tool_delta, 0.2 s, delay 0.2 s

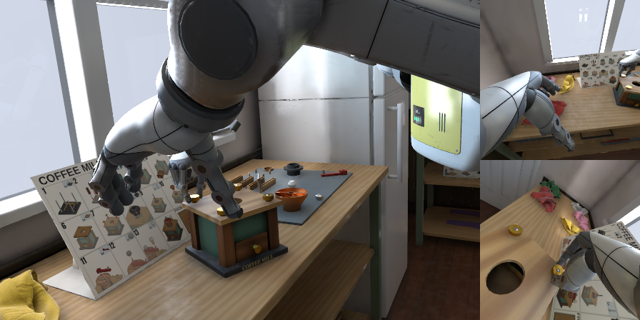R -143 317 1017, 1 100 0, -66 1 -75, 11, tips 15 31 134, 17 67 135, 7 49 68, -11 47 60. L -74 131 426, 8 86 50, 94 10 -32, 104, tips 9 10 133, 25 -112 135, 6 -113 135, -11 -113 131. Base. Camera 473, -2 23 97, 100 8 0

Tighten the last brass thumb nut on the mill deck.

R500499499499498515489t501515496i502487496m500500500r499499500 L498500500 B500500500
